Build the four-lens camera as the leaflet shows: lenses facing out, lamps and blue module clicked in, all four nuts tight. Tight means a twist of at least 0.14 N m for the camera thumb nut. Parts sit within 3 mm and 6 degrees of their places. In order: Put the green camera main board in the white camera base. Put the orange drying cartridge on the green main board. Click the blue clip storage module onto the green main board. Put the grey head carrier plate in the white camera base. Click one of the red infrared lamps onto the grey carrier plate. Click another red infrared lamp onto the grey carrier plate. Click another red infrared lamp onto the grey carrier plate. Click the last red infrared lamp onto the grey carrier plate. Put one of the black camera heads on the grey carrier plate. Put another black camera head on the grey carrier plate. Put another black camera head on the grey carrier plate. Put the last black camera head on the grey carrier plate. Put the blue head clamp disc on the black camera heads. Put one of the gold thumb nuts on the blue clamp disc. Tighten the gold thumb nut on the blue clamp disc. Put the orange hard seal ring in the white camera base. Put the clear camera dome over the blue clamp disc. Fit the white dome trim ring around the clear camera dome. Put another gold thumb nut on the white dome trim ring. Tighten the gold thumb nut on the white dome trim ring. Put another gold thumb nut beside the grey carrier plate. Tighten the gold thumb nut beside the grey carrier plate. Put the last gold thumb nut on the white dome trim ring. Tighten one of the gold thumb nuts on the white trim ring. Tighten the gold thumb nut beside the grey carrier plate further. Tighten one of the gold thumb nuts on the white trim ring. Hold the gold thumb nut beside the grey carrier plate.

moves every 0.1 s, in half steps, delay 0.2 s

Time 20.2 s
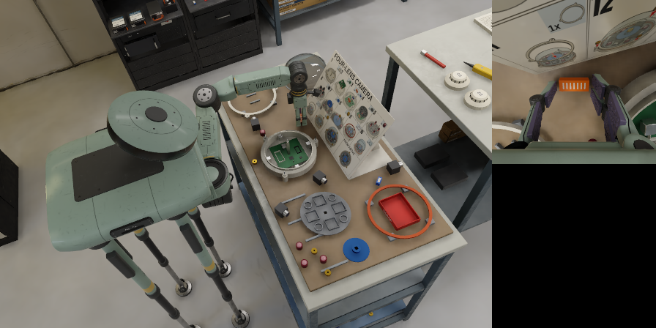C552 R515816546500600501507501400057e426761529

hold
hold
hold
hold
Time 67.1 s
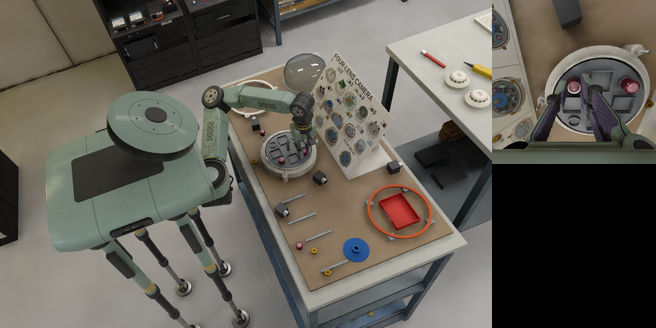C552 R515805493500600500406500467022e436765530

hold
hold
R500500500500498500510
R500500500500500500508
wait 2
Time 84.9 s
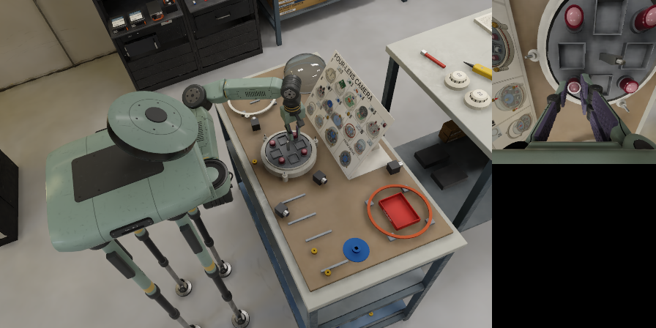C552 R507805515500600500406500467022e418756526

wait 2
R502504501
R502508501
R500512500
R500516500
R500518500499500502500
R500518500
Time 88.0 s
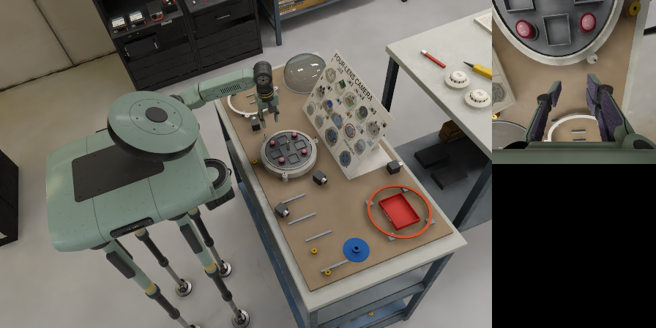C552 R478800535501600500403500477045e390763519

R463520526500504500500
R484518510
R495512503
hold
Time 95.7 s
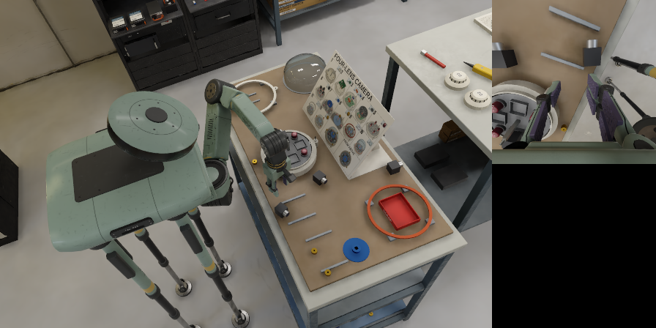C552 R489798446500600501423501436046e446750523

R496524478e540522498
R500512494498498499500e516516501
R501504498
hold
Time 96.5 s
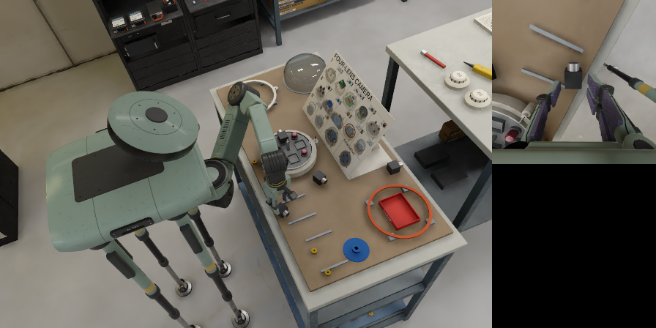C552 R488805434500600500427500432046e463754520

R502532499
R500518500
R500506500
hold
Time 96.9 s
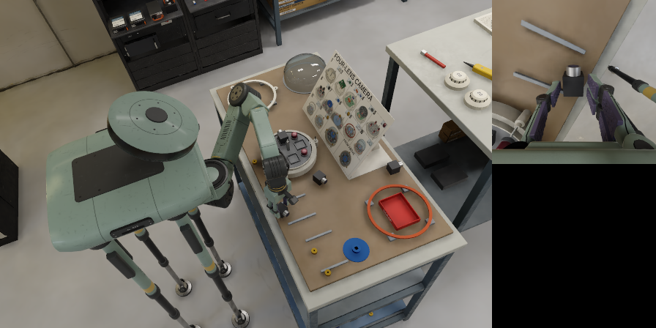C552 R489812434500600500427500432046e464756521

R500500500500500500478
hold
hold
hold
hold
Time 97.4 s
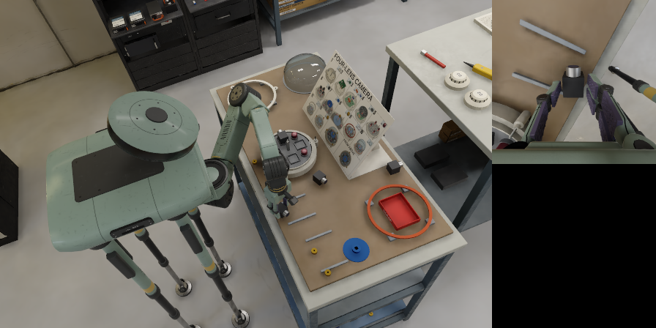C552 R489812434500600500427500432043e464756521

hold
hold
hold
hold
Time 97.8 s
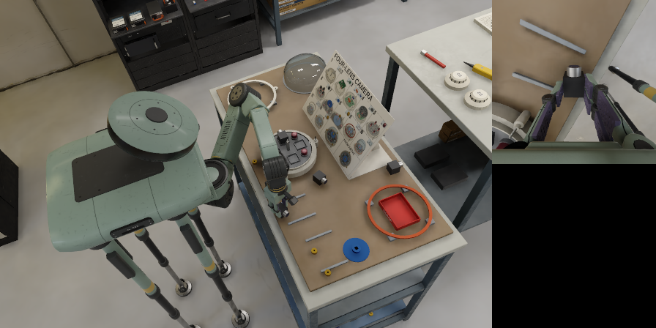C552 R489812434500600500427500432033e464756521

hold
R501480502500504500500
R501460511500510500500
R500454535500532500500
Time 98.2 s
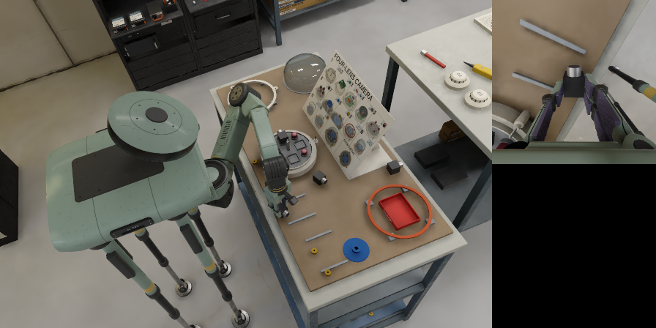C552 R489811434500600500426500432033e464756521

R497460558499552502500
R500464571499564502500e453544530
R499464573502568501500e425512526
R497462572502568499500e415496518
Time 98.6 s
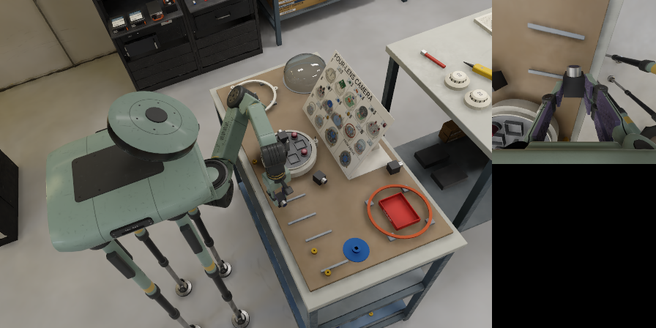C552 R489802445500600499408500460033e458765527

R497464572502568499500e419494513
R498466575502568501500e420494509
R499470573502566501500e425496505
R500478571502566501500e430498502
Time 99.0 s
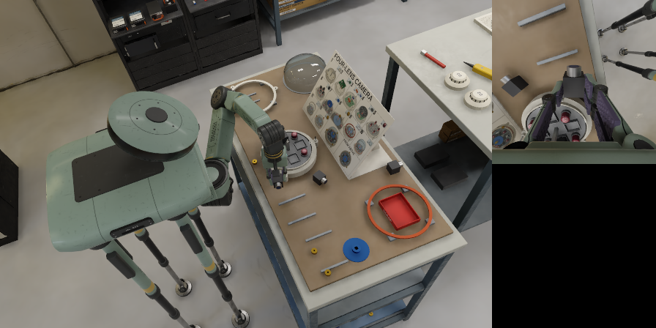C552 R488794460500600499400500508033e440765530

R499484573502568501500e433500501
R499490573500568500500e434502499
R500496571500568500500e439502496
R499500573501568498500e438500492
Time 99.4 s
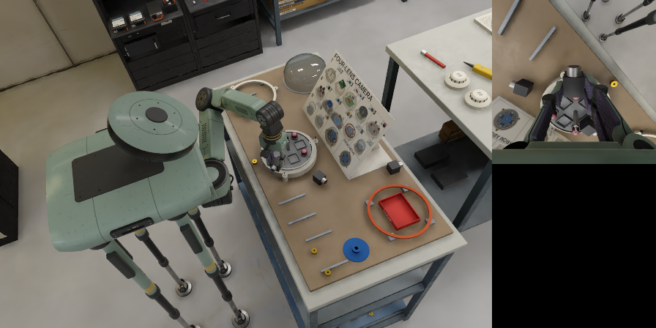C552 R488790473500600499413500549033e429765530

R498506570502566499500e442500491
R497516566502562499500e450504491
R499526558502554501500e454504492
R501532538500536500500e466496490
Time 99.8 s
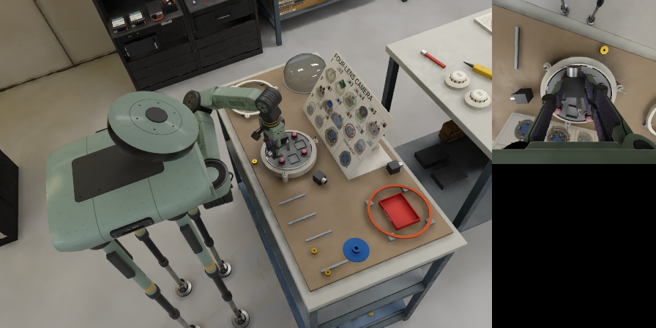C552 R487791488500600499445501584033e416766529

R501530517500518500500e470488489
R501518504e481488492
R500506500
hold
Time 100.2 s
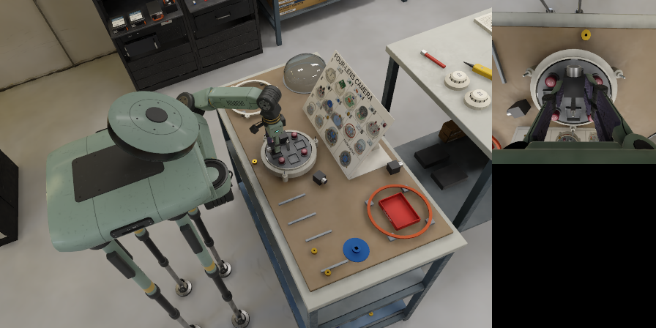C552 R488797495500600499466501594033e408766527

R500500500500500500500
R500500500
R502502501e495492496
R502506501e492484491
R502508499500502500500e490482491
R502508499e492484491
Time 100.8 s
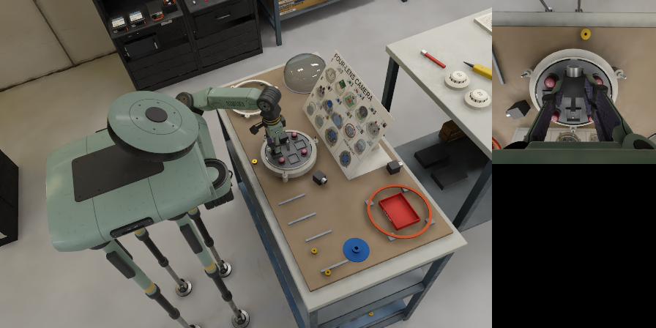C552 R488798496500600499466501594033e407763526

R502508501e493492496
R499510502e496500499
R500508500
R500508500
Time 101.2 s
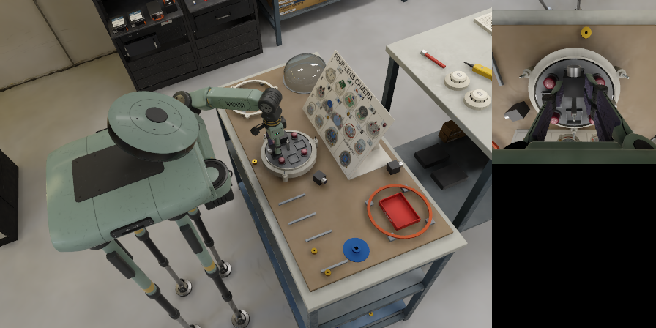C552 R488800495500600499467501594033e406762525

R500510500
R500510500
hold
R500500500
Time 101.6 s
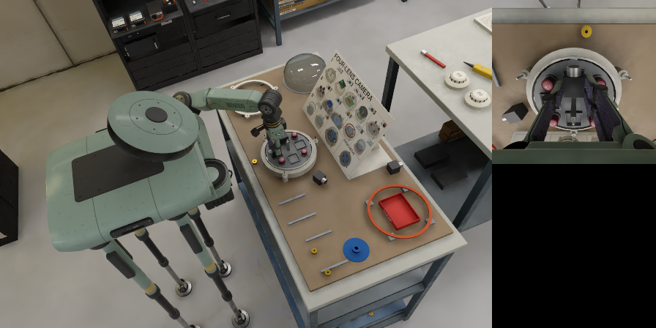C552 R488802496500600499467501594033e405762525

hold
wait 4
R500500500500500500510
R500500500500500500507
hold
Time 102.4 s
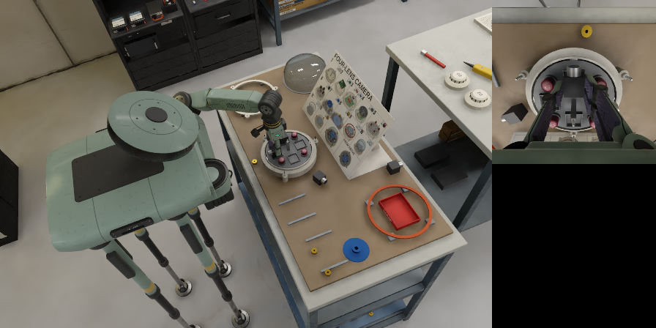C552 R488802495500600499467501594033e405762525

hold
R500498500
R502482499500496500500
R506464495500492500500
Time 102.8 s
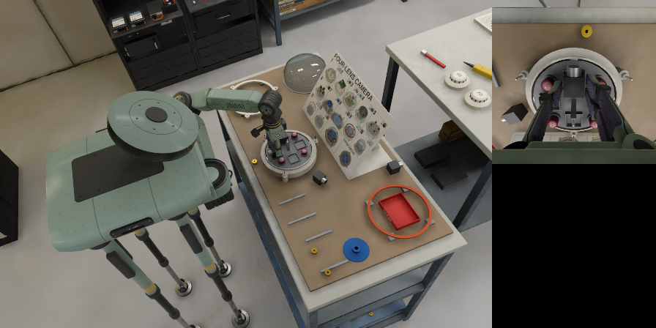C552 R488802495500600499467501594040e405762525

R519456485500472500500
R535456475500452500503e537446488
R545466468500440500500e558468501
R546478466500434500500e571496513
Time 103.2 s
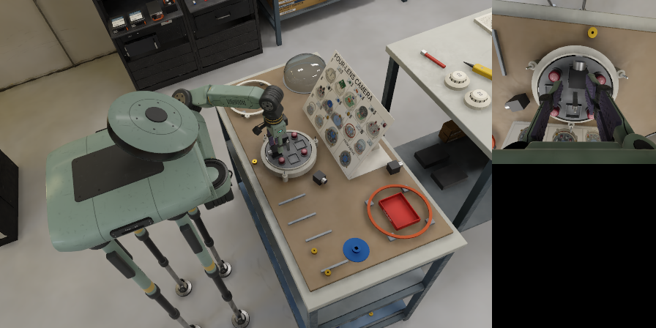C552 R491795493500600499454501589041e407758524

R546494466500434500500e569502513
R546504466500434500500e560490503
R546512466500434500500e556488500
R546518466500434500500e554490500
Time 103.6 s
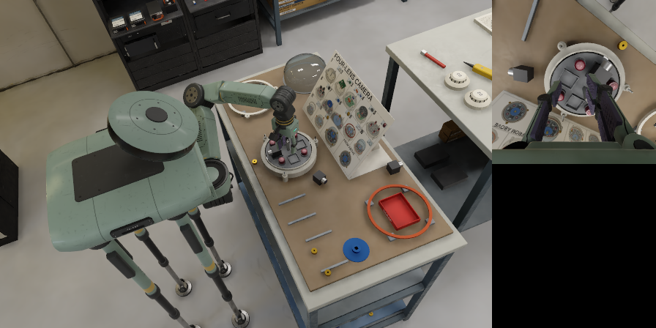C552 R500791486500600500419500558043e421753525

R546520466501436498503e555494498
R546518466501436498500e557500498
R546518466500434500500e562510502
R546520466500434500500e563510500
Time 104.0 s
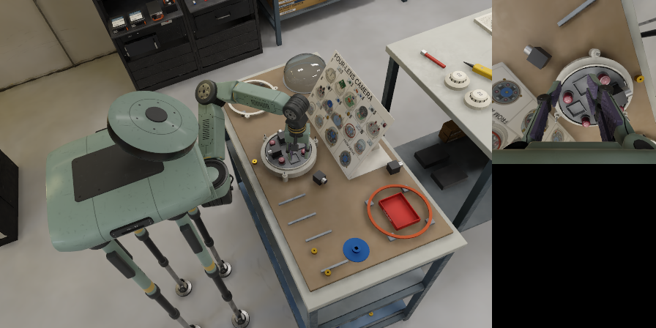C552 R510795479500600500401500514046e433751525

R546520466501434498500e559510497
R546518466501434498500e558510495
R541518468499440498500e551506490
R535520473498448499500e548514494
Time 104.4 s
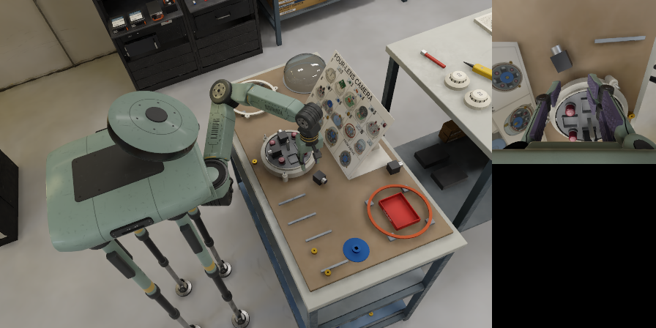C552 R521799471500600500408500461046e450753524

R524522482500464500500e534518500
R514524489500480500500
R505516497501492498500
hold
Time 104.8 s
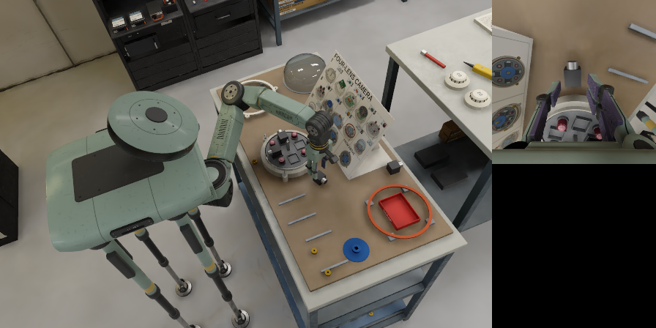C552 R526803467499600500422499438046e457755523

hold
R500516500
R500532500
R500538500
